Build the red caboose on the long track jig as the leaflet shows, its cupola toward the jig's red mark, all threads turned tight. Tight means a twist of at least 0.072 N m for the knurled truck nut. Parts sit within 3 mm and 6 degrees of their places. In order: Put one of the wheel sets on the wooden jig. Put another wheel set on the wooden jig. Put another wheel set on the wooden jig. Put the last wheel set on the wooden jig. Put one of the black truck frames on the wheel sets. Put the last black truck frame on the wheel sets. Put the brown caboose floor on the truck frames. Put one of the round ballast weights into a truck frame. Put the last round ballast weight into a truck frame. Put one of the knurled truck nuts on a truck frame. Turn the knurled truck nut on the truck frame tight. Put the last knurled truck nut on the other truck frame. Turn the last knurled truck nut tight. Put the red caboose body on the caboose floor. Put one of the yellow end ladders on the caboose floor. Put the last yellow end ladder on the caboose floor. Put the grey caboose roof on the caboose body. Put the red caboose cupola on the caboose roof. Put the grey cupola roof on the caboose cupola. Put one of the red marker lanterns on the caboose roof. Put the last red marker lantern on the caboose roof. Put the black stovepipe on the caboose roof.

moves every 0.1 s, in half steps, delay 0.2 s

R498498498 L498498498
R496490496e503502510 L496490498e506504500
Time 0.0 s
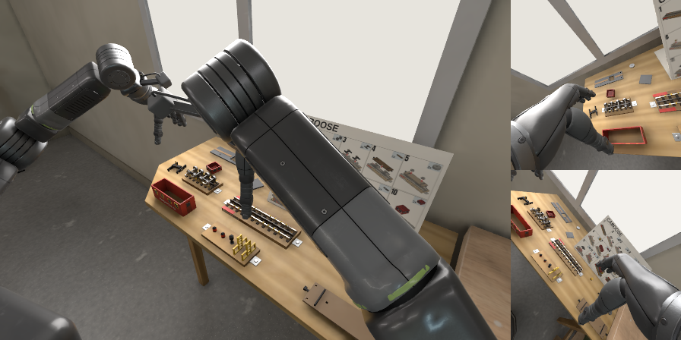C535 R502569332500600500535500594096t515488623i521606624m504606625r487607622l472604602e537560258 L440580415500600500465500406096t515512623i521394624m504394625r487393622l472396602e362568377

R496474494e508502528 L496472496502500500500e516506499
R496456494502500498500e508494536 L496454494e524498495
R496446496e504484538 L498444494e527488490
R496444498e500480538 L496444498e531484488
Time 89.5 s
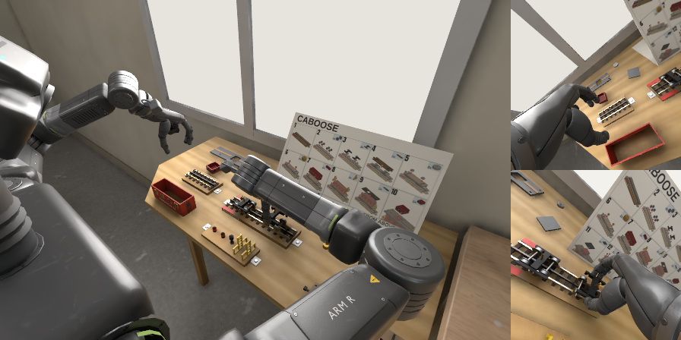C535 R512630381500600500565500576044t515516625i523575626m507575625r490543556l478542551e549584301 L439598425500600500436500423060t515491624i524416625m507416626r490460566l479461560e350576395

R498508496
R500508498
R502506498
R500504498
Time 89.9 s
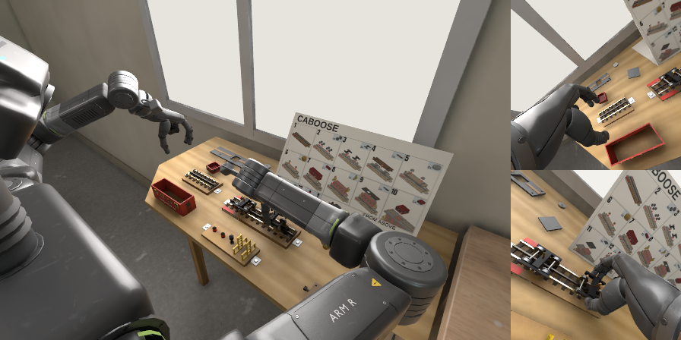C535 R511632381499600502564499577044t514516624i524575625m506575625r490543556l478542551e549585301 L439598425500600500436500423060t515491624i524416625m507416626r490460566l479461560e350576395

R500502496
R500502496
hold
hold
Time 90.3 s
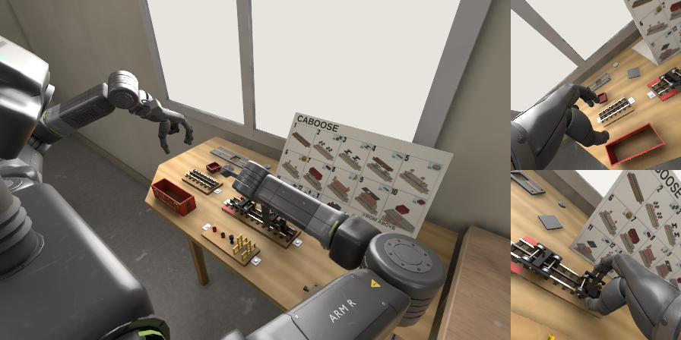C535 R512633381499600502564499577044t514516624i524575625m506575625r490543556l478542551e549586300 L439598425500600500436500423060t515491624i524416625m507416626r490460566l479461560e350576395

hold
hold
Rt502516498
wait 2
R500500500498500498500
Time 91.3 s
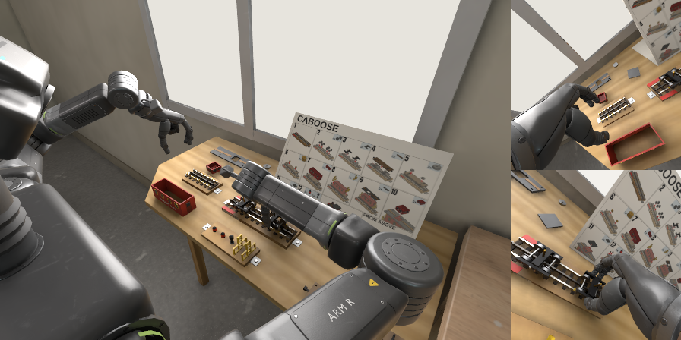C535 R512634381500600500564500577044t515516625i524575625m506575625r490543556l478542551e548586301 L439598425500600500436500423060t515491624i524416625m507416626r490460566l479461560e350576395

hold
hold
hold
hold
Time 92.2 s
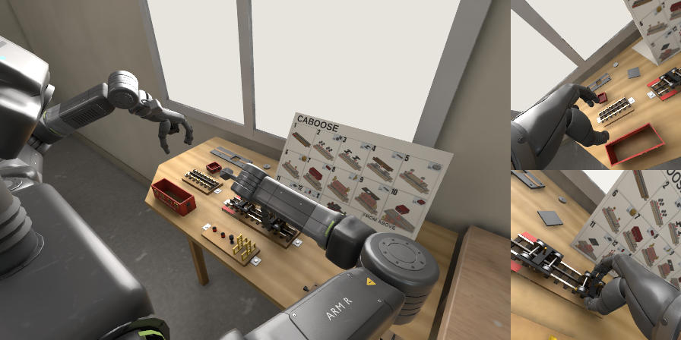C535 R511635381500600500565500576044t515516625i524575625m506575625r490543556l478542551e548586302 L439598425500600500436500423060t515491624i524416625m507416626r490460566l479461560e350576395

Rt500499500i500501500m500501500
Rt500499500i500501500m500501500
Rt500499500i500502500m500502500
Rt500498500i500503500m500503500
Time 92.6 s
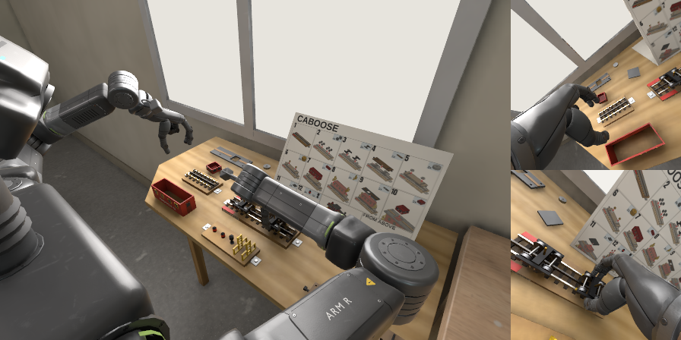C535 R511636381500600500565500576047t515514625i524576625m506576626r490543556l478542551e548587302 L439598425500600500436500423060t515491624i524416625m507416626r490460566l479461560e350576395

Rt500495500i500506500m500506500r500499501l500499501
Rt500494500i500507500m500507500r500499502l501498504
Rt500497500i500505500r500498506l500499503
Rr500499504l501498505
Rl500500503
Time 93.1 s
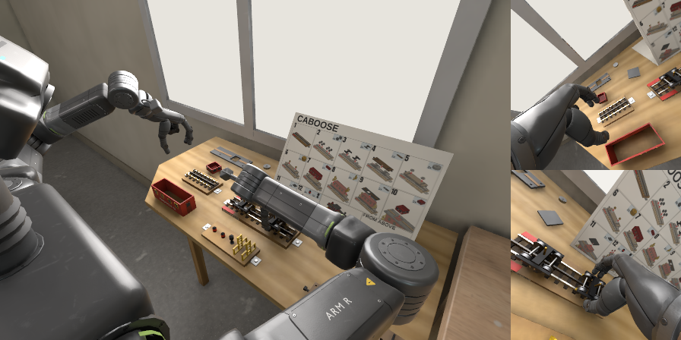C535 R511636381500600500565500576057t515510625i524582625m506582626r490542557l478541552e548587302 L439598425500600500436500423060t515491624i524416625m507416626r490460566l479461560e350576395

R500492496r500498503l500500503
R500482496r500498503l500500502
R500470496r500499503
R500462496r500500502l501500501
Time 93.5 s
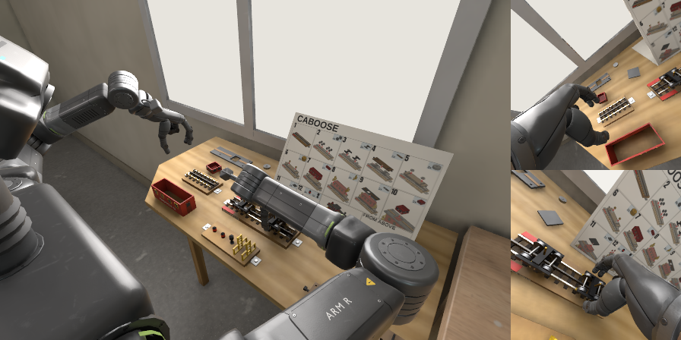C535 R511635381500600500565500576060t515509625i524584625m506585626r490541561l478540557e548587302 L439598425500600500436500423060t515491624i524416625m507416626r490460566l479461560e350576395

R500456496l501500501e500472504
R500456498r500501502
R500466498
R500478498l500499501
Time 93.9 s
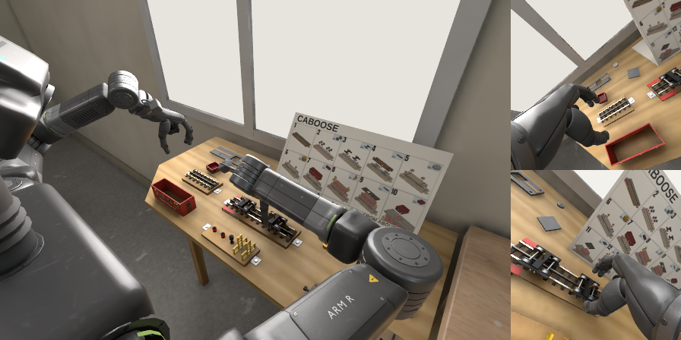C535 R511627381501600500565500576060t515509625i524584625m506585626r490539565l479540558e548581302 L439597425500600500436500423060t515491624i524416625m507416626r490460566l479461560e350576395

R500488498
hold
hold
hold
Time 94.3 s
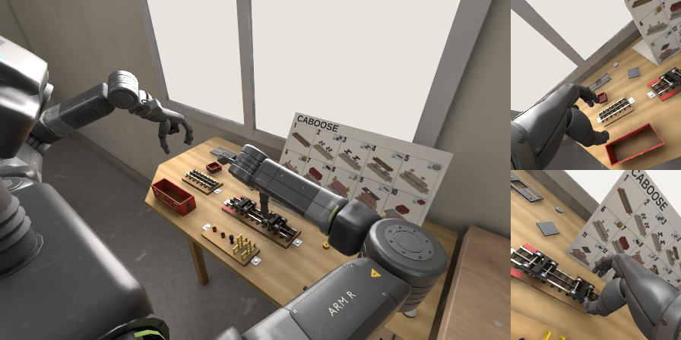C535 R511624381500600500565500576060t515509625i524584625m506585626r490540566l478539559e548580302 L439598425500600500436500423060t515491624i524416625m507416626r490460566l479461560e350576395

R514490471t500494500i500506500m500506500
R531484444
R549486415
R556492398e550494401
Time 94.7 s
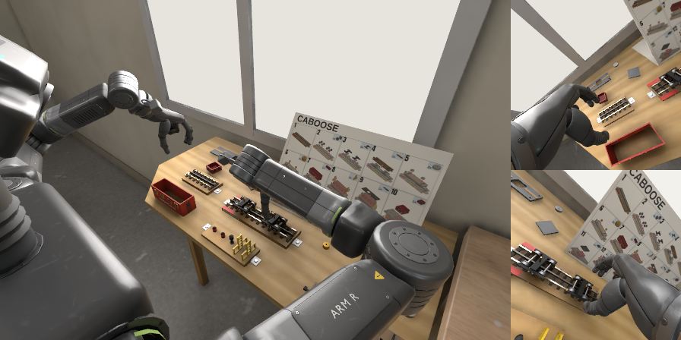C535 R514622376501600500565500576068t515505625i524589625m506589626r490540566l478539560e551580298 L439598426500600500436500423060t515491624i524416625m507416626r490460566l479461560e350576395

R560498390e547494387
R560502390e539496379
R560506390
R562508390
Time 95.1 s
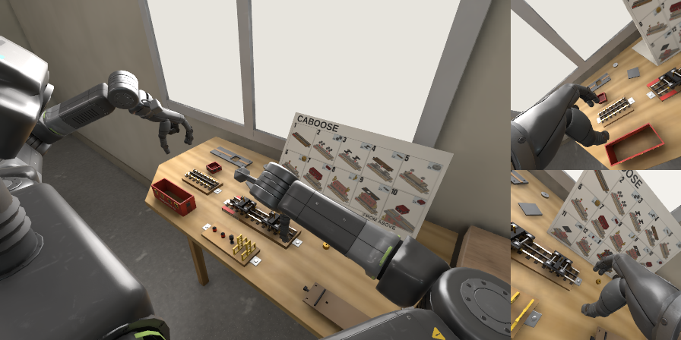C535 R524622358501600501565499576072t515503625i524590625m506590626r490540566l478539560e559579281 L439597425500600500436500423060t515491624i524416625m507416626r490460566l479461560e350576395

R560512390
R560516392
R560522392
R556528398
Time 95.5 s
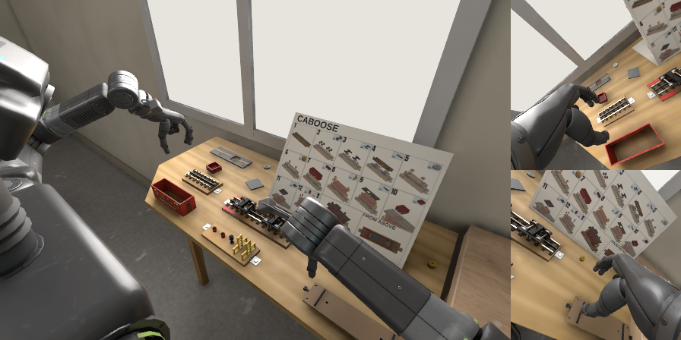C535 R538625333500600500564499576072t515503625i524590625m506590626r490540566l478539560e563580245 L439597425500600500436500423060t515491624i524416625m507416626r490460566l479461560e350576395

R545536419
R531540444
R516532471
R505520490
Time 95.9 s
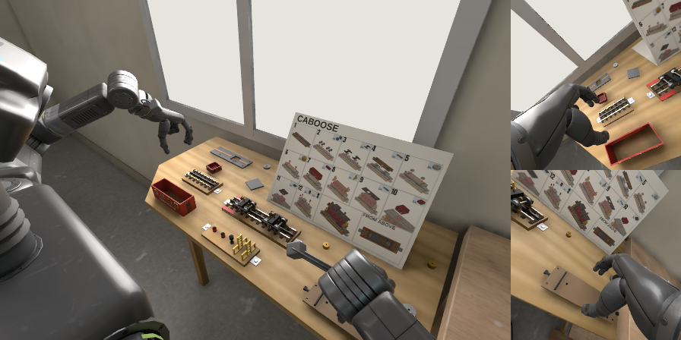C535 R547631316500600501564499576072t515503625i524590625m506590626r490540566l478539560e556579221 L439597425500600500436500423060t515491624i524416625m507416626r490460566l479461560e350576395

R502508500
hold
hold
hold
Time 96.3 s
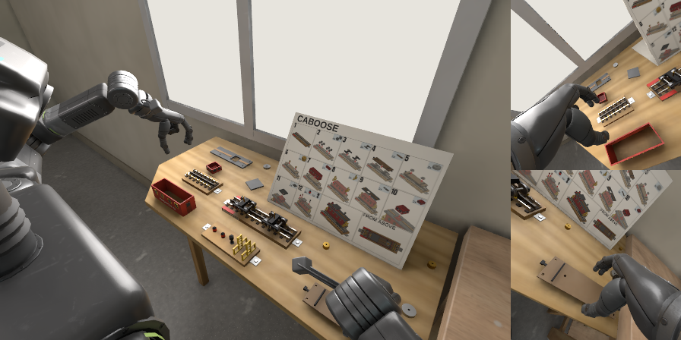C535 R548634314500600500565500576072t515503625i524590625m506590626r490540566l478539560e555579219 L439597425500600500436500423060t515491624i524416625m507416626r490460566l479461560e350576395

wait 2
R500500502
R500500504
hold
R500498500
hold
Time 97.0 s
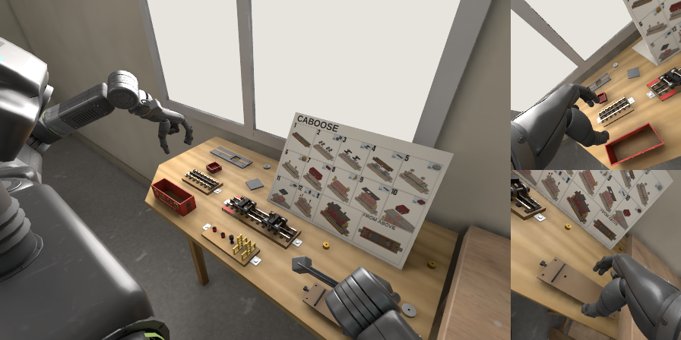C535 R548634315500600500565500576072t515503625i524590625m506590626r490540566l478539560e555579220 L439597425500600500436500423060t515491624i524416625m507416626r490460566l479461560e350576395

hold
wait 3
R500512500
R498524498
R498530498
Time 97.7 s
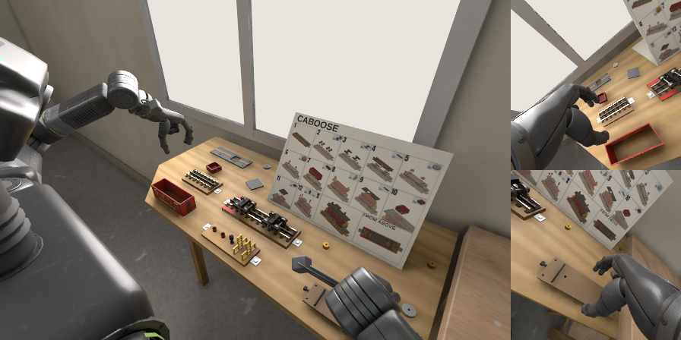C535 R548634315500600500565499576072t515503625i524590625m506590626r490540566l478539560e555579220 L439597425500600500436500423060t515491624i524416625m507416626r490460566l479461560e350576395

R500530500500498500500t500502500i500497500m500498500
R500524500t500504500i500495500m500495500
R500514500
Rt500504500i500495500m500495500
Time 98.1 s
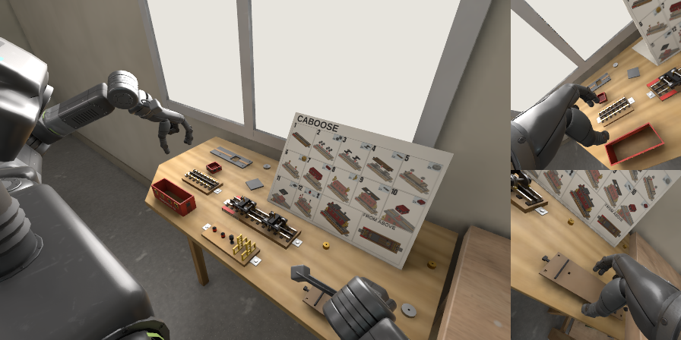C535 R548641315500600500564500577068t515505625i524587625m506589626r490540566l478539560e555581220 L439597425500600500436500423060t515491624i524416625m507416626r490460566l479461560e350576395

Rt500503500i500495500m500495500
Rt500503500i500495500m500495500
Rt500503500i500495500m500495500
Rt500504500i500495500m500494500
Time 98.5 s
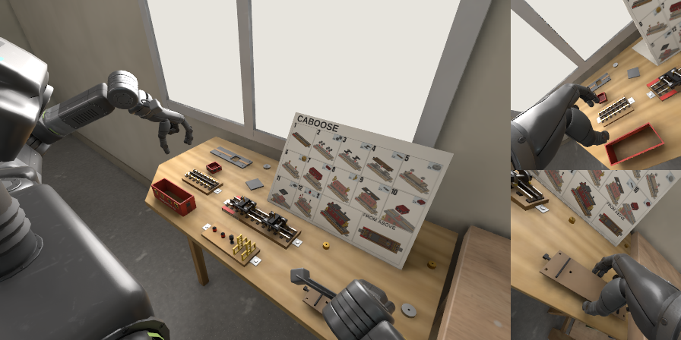C535 R548642315500600500564500577059t515508625i524582625m506583626r490540566l478539560e555581220 L439597425500600500436500423060t515491624i524416625m507416626r490460566l479461560e350576395

Rt500504500i500495500m500494500
Rt500499500i499500500m500498500
Rt500504500i499499500m500498499
Rt501509499i499497499m500497498r500500497l501501498
Rt501514499i500494499m500495498
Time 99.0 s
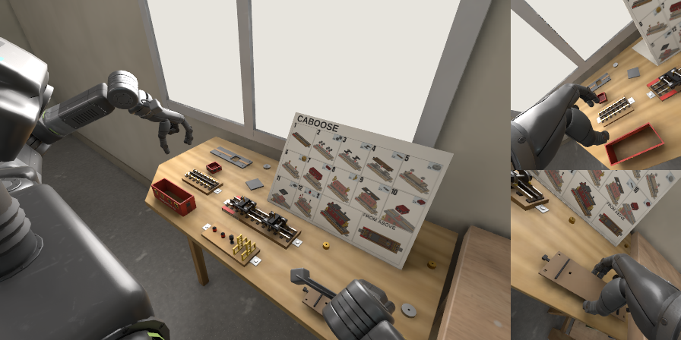C535 R548642315500600500564500577054t515509625i524578626m506578626r490540566l478539560e555581220 L439597425500600500436500423060t515491624i524416625m507416626r490460566l479461560e350576395

Rt501512499r500500497l501501497
Rt500512499i500493500m500493499r500500497l501500498
Rr500500497l500500498
Rr500500497l500500498
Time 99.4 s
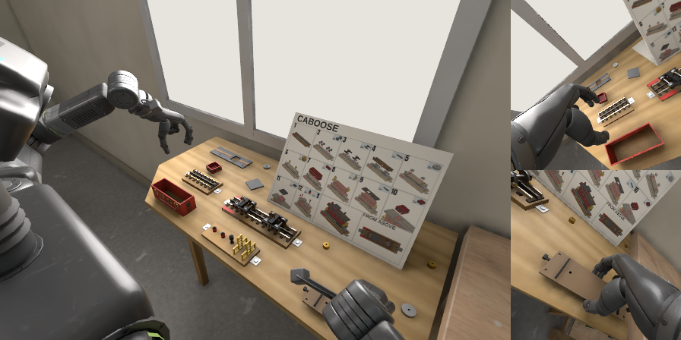C535 R548642315500600500564500577052t515511624i524578625m506578625r490540563l479540557e555581220 L439597425500600500436500423060t515491624i524416625m507416626r490460566l479461560e350576395

Rr500500497l500500498
hold
Rr500501497l500501498
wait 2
R500490500r500501499l500501498
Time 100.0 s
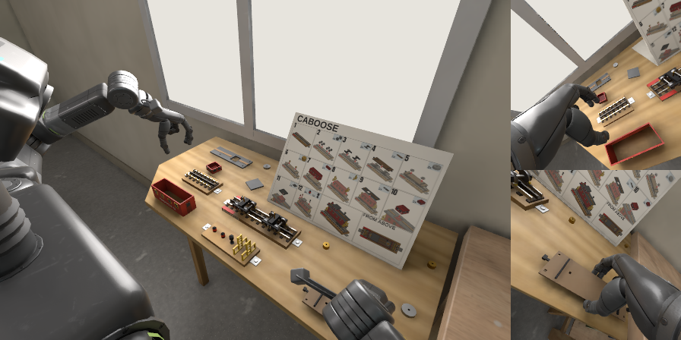C535 R548642315500600500564500577051t515511624i524577626m506577625r490541558l478541553e555581220 L439597425500600500436500423060t515491624i524416625m507416626r490460566l479461560e350576395

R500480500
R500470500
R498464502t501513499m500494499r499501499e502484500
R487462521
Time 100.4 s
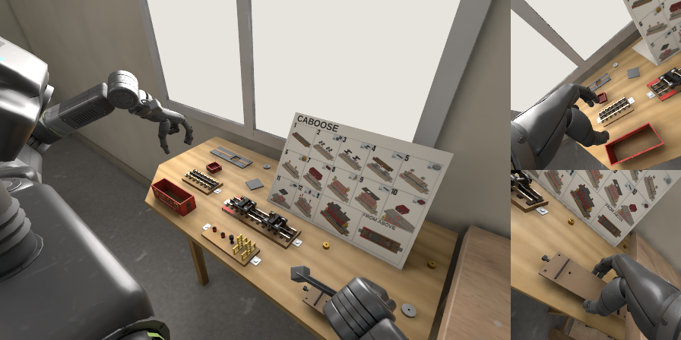C535 R548639315500600500564500577051t515511624i524577626m506577625r490542557l478542551e555581220 L439597425500600500436500423060t515491624i524416625m507416626r490460566l479461560e350576395

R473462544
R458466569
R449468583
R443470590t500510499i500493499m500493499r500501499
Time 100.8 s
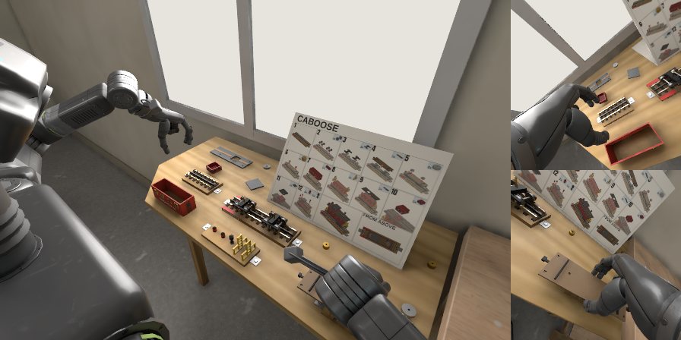C535 R543631322500600500564500577041t515518624i524574625m506574625r489542556l478542551e559580231 L439597425500600500436500423060t515491624i524416625m507416626r490460566l479461560e350576395

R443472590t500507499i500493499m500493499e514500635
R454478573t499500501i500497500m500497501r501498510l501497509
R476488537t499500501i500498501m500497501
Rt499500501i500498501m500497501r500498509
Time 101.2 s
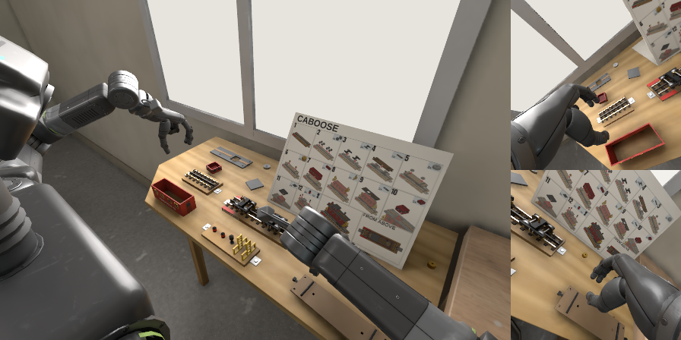C535 R532626340500600500564500577024t516527623i523566624m506567624r490542557l478541552e563581257 L439597426500600500436500423060t515491624i524416625m507416626r490460566l479461560e350576395

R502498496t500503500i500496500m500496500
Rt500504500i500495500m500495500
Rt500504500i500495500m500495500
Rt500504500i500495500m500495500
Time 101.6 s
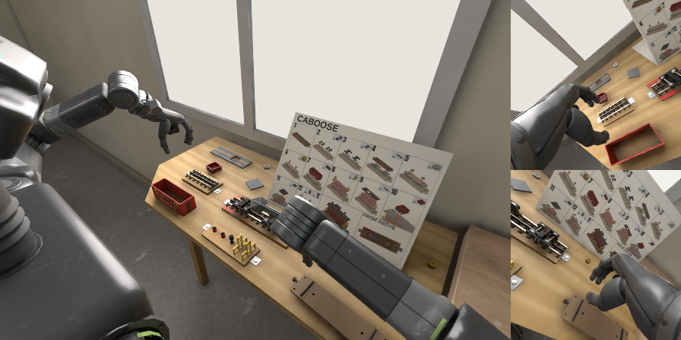C535 R531626341500600500564500577020t515528624i524563625m506563625r490540566l479539560e563581259 L439597425500600500436500423060t515491624i524416625m507416626r490460566l479461560e350576395

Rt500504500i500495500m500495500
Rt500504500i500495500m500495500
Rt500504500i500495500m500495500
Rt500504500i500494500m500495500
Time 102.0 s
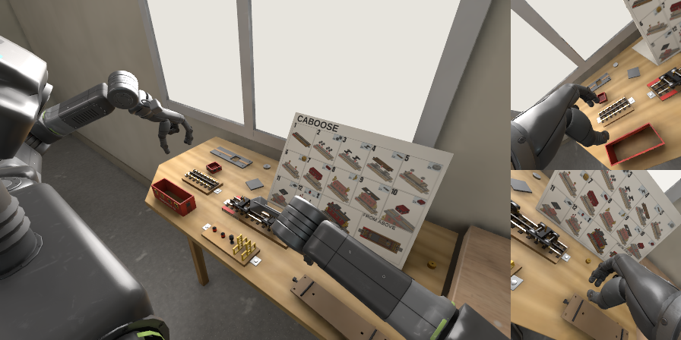C535 R531626342500600500564500577009t515533624i524557626m506557625r490540566l479539560e563581259 L439597425500600500436500423060t515491624i524416625m507416626r490460566l479461560e350576395

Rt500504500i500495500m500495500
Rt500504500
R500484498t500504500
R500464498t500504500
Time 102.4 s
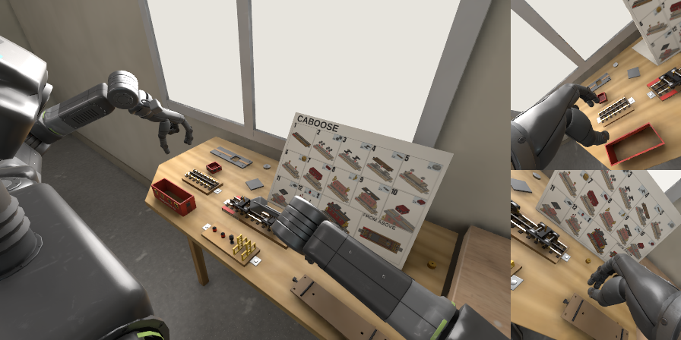C535 R531626342500600500564500577000t515537624i524551626m506551625r490540566l479539560e563581259 L439597425500600500436500423060t515491624i524416625m507416626r490460566l479461560e350576395

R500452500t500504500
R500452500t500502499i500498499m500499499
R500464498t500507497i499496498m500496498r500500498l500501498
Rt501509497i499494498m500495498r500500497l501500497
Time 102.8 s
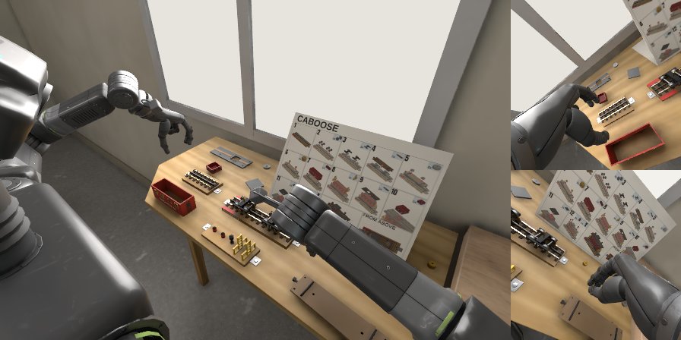C535 R531618342500600500564500577000t515540625i524551626m506551625r490540566l479539560e563577259 L439597425500600500436500423060t515491624i524416625m507416626r490460566l479461560e350576395

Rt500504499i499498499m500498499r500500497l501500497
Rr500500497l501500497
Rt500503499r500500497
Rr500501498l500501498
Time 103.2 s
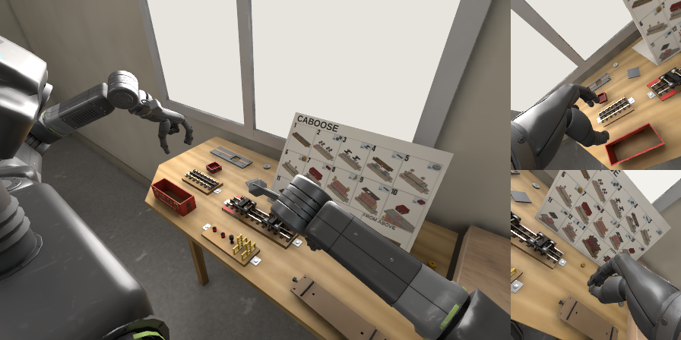C535 R531616342500600500564500577000t515541624i524550625m507549625r490540563l479539557e563577260 L439597425500600500436500423060t515491624i524416625m507416626r490460566l479461560e350576395

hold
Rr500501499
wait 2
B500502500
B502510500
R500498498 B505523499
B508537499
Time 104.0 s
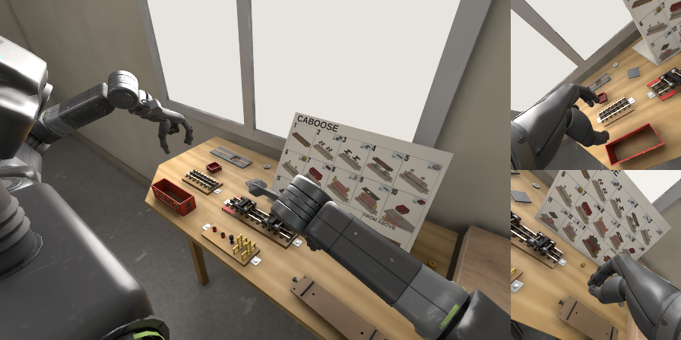C535 R531616342500600500564500577000t515541624i523550625m507550625r490541560l479540555e562577261 L439597425500600500436500423060t515491624i524416625m507416626r490460566l479461560e349576396

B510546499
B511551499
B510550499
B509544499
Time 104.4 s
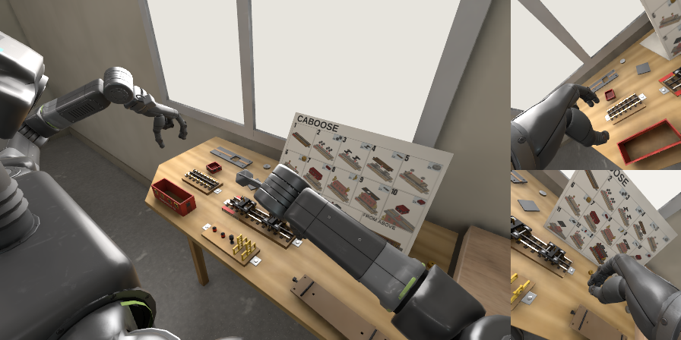C535 R520616355500600500564500577000t515541624i523550625m507550625r490541560l479540555e551577276 L428597439500600500436500423060t515491624i524416625m507416626r490460566l479461560e337576411

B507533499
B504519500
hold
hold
